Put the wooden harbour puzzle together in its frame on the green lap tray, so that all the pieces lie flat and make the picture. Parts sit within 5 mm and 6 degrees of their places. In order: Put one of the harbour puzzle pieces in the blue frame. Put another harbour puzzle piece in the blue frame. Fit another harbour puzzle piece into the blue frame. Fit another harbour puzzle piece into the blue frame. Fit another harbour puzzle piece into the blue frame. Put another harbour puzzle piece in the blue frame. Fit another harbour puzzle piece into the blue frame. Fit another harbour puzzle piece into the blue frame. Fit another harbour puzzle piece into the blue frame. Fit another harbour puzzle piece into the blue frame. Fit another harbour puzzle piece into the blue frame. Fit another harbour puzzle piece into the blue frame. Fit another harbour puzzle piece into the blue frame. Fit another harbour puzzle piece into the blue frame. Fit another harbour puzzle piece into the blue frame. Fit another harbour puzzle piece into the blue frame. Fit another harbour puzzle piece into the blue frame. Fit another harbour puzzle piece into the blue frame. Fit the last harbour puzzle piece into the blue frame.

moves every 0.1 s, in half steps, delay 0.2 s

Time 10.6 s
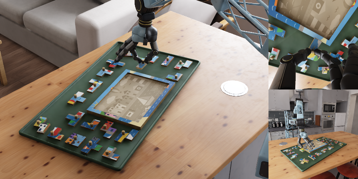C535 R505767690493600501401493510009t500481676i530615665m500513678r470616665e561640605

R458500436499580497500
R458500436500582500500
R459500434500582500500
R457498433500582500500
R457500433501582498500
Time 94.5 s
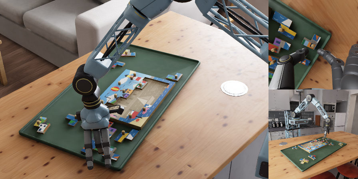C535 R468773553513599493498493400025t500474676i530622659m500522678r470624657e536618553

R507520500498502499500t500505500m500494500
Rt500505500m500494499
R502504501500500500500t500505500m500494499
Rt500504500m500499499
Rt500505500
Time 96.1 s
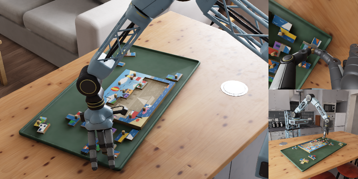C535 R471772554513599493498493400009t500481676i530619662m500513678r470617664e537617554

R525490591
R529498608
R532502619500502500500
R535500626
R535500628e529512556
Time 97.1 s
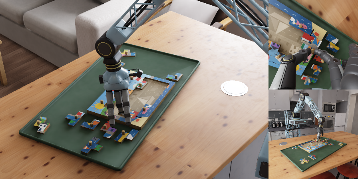C535 R485768606514599492496492400009t500482676i530616664m500513678r470615665e552618580

R530502611503502499500
R527500592
R520502567
R512506545
R506514525
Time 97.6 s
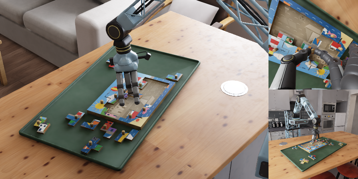C535 R494768636514599492495493400009t500482676i530616664m500513678r470615665e559625594

R504518512
R501512506
R499508502
hold
hold
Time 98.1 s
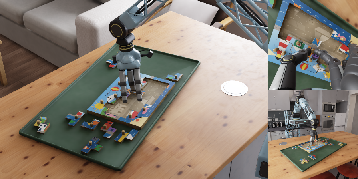C535 R496771643514599492495493400009t500482676i530616664m500513678r470615665e559629597

hold
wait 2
R502500497503498499500
R503502495506498499500
R500506496
R498510499
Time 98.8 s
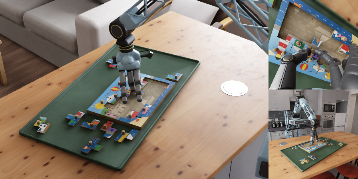C535 R496772643514599493496494400009t500482676i530616664m500513678r470615665e559629597

R498512503
R499508506
R498508503
R499508502
hold
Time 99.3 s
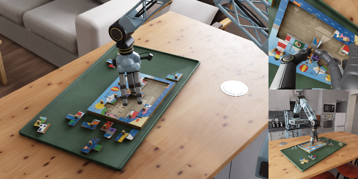C535 R496774643515599495496496400009t500482676i530616664m500513678r470615665e558630596

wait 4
Rm500499499
R500498500t500501500m500499500
Rt500499500m500501500
hold
Rt500498500m500501500
Rm500501500
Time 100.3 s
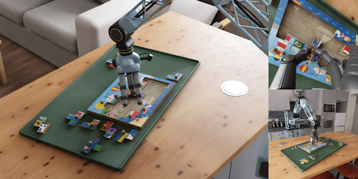C535 R496774643515599495496496400010t500481676i530616664m500515679r470615665e557631596

Rt500496500m500503500
R500494500t500493500i500503498m500508500r500503497
R500484500t500490500i500506496m500511500r500506495
R499478494t500493500i500506495r500507494
R499478487500504500500t500497500i500505496r500506495
R495484471500512500500i500503497r500504497
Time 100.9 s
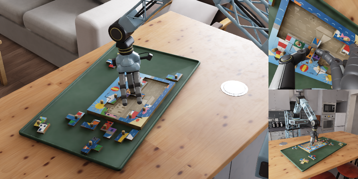C535 R496773643514599495496496400024t500475676i530619662m500521679r470617663e558630596

R490488451500522500500r500503498
R485492427498532499500
R482496408498538499500i500504496m500500499e477470455
R477498394497544501500i500505496
R477500386497548501500
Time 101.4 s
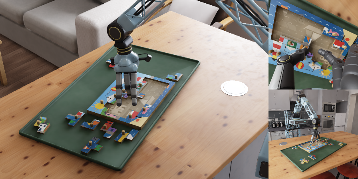C535 R494769633513599493481496402032t500472676i530620661m500527679r470625657e557624591

R478498385497548501500i500504496
R478498385497548501500i500501499
R478498392499546502500
R481500406499540502500
R485500427497530501500
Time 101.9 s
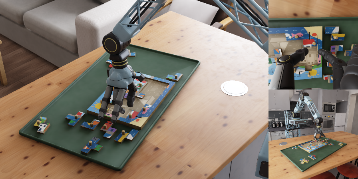C535 R487769604508599487442494419032t500472676i530625657m500526678r470624657e551615577

R491502447497522501500
R494504468499514502500
R497504482500506500500
R497502493500502500500
R498502499
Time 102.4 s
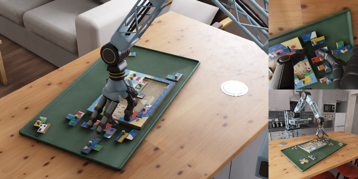C535 R483770586503599485423493437032t500472676i530625657m500527678r470624657e548611568

hold
hold
R500500500
hold
hold
hold
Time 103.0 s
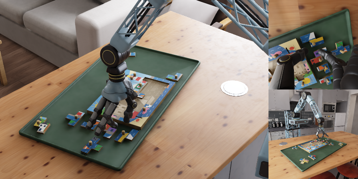C535 R483770585503599485422493437032t500472676i530625657m500527678r470624657e548612567

R505508492t500504499m500497500
R510518485t500506499m500496500
R510526480t500506500
R510528480t500505500m500496500
R508526486t500504500m500496500
R504518493t500505500m500496500
R502510497t500505500m500496500
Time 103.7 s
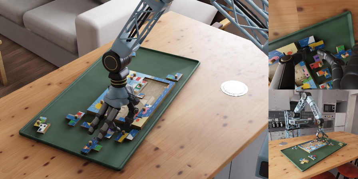C535 R485775581503599485422493437022t500477676i530625657m500523678r470624657e546613567

Rt500505500m500496500
Rt500505500m500496500
Rt500505500m500496500
Rt500502500m500499500
Rt500501499i500498502m500497499r500499501
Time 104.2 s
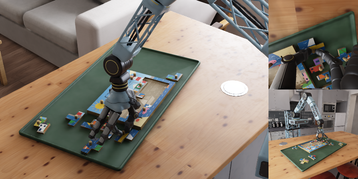C535 R486777580503599485422493437011t500483676i530625657m500517678r470624657e545614567

Ri500496503r500497502
Rt500502499i500496504m500496499r500497503
R500496500r500497502
R500484500i500495504r500495504
R502472501498502499500i500497502r500496503
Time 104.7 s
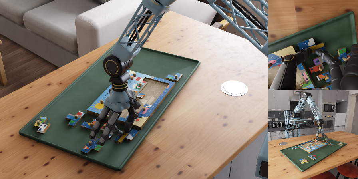C535 R486777580503599485422493437009t500484676i530621660m500516678r470622660e545614567

R502462504498506499500r500496503e513476487
R505460508500514500500i500498501e517472485
R509468515500528500500
R516480524500544500500
R519490533500562500500
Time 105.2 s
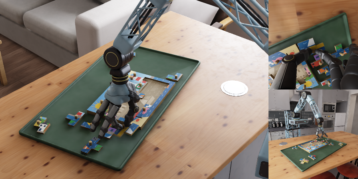C535 R486769581502599485418493443009t500484676i530617663m500516678r470616664e548609565

R523498538498574499500
R527500540498580499500
R529500544501584498500
R529500544501586498500
R527500543500586500500
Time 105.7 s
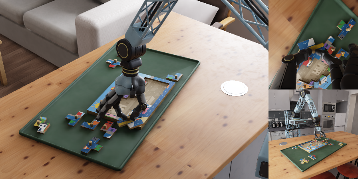C535 R492768591493599485400493502009t500484676i530616664m500516678r470616664e552605565

R527500543500586500500e498490480
R529500544501586498500
R526500542501586498500
R526500542501586498500
R526500545501586498500
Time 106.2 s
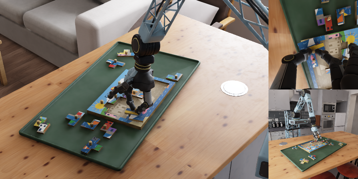C535 R499768602485599495432494573009t500484676i530616664m500516678r470616664e553602561

R527500543501586498500
R526500542503586499500
R526500542503586499500
R526502542501586498500
R524502541501584498500
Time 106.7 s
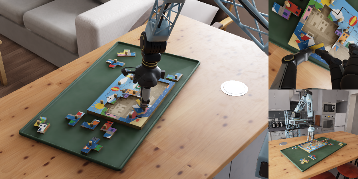C535 R506767614486599507506494600009t500484676i530616664m500516678r470616664e548603553

R521500539501574498500e451536453
R518500532501562498500e457536459
R513504525501546498500e468530473
R509508515501532498500e476524485
R506514509500518500500e484520495
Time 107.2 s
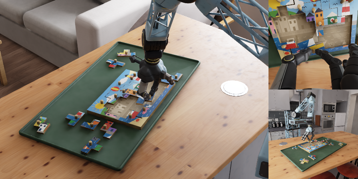C535 R512768624494599514567494574009t500484676i530616664m500516678r470616664e537611542

R504516505502508501500e490516501
R503514502e493510503
R500508500e496504502
R500504500500500500500e499502502
Re501502503
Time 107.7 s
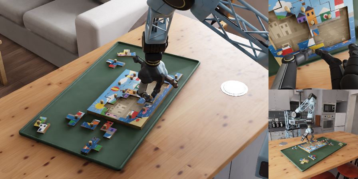C535 R513771626496599515575493566009t500484676i530616664m500516678r470616664e533616541

hold
hold
hold
R498502499500502500500
R497506501500504500500
R497510501
